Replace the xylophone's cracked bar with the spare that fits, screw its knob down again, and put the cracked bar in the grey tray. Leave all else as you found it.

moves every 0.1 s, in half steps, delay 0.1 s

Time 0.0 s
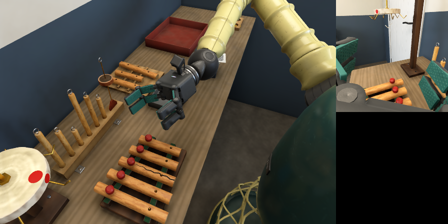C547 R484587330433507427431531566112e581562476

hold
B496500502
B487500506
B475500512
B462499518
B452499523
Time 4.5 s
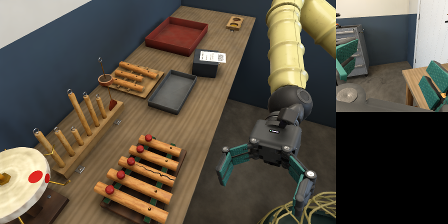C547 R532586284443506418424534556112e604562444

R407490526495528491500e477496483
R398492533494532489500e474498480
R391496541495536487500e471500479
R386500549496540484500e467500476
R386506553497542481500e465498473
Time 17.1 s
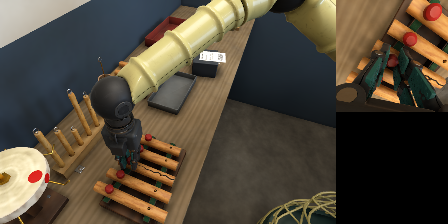C547 R472627324500600501599500490018e569540389

R502500499498392501500
R501500497498390501500
R501500497498390501500
R502500499498392501500
R500498500498394501500
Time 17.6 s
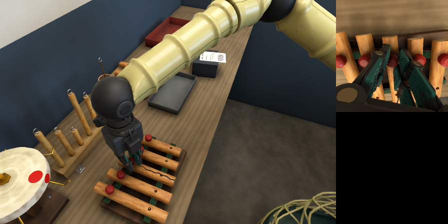C547 R472627323500600500565500576018e566549395

R500498500498394501500
R500498500498394501500
R500498500498396501500
R502498499498396501500
R502498499498398501500
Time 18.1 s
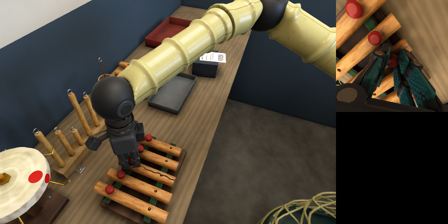C547 R472627323500600500471500596018e565557399

R502498499498396501500
R502498499498396501500
R500498500500396500500
R500498500500394500500
R500498500498396501500
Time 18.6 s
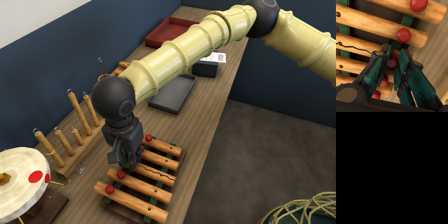C547 R472627323500600500404500529018e563564402

R502498499498396501500
R502498499500396500500
R501498497500396500500
R501498497498396501500
R502498499498396501500
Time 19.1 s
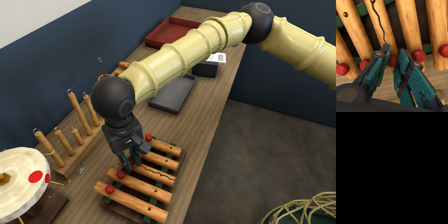C547 R472627323500600500422500437018e562569403

R502498499500396500500
R502498499500396500500e496524505
R502498499498396501500
R500500500498396501500
R500500500498414501500
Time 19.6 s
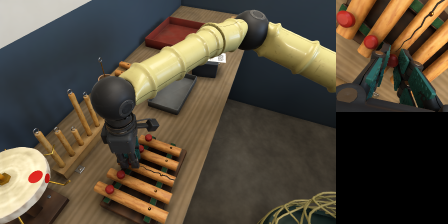C547 R472627323500600500509500400018e561575404

R500500500500458500500
hold
hold
R500500500498500501515
R500500500500500500505
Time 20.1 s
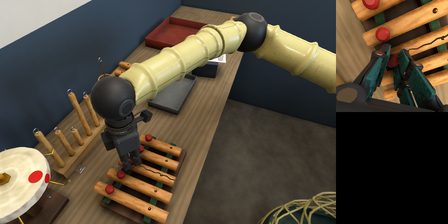C547 R472627323500600500546500411018e561576405

R502500499500500500500
R501498497
R499498498500504500500
R499498498500538500500e505466493
R502498499500580500500
